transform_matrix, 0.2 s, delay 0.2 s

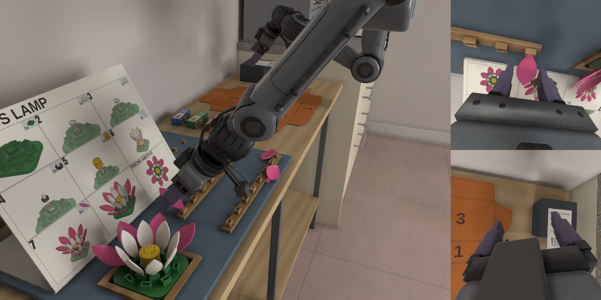R 493 -309 133, 60 -11 -79, 27 -90 33, 94. L 262 582 57, 64 5 -77, -8 100 0, 46. Base. Camera -158 1121 512, 43 -78 -46, -88 -48 0
right matrix: 0.750 0.270 0.603 0.493 0.415 -0.903 -0.112 -0.309 0.515 0.334 -0.790 0.133; gripper: 0.094
left matrix: -0.765 -0.081 0.638 0.262 -0.062 0.997 0.052 0.582 -0.640 0.000 -0.768 0.057; gripper: 0.046
base: 0.000 0.000 0.000

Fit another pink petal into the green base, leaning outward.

right matrix: 0.750 0.270 0.604 0.494 0.415 -0.903 -0.112 -0.309 0.515 0.334 -0.789 0.133
left matrix: -0.903 -0.079 0.421 0.269 -0.071 0.997 0.035 0.582 -0.423 0.001 -0.906 0.058
